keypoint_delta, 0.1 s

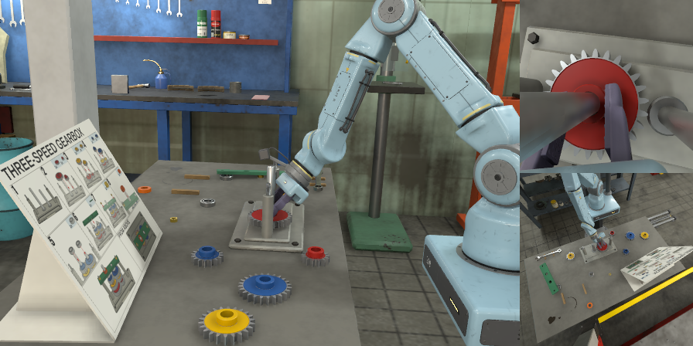R 28 390 1132, -66 73 -17, -25 -1 97, 33. Base. Camera 448, 1 26 96, 100 -2 0

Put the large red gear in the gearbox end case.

R501499505496501511502500493 B500500500
